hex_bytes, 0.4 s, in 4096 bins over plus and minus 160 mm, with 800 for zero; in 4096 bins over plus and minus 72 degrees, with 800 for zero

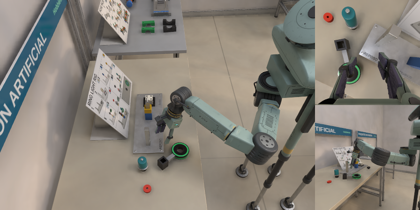R -15 1028 736, -31 94 -10, -46 -6 88, 58. Camera 1979, -3 74 67, 100 4 0

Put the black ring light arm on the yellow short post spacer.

9B74A792F87A6D172283B
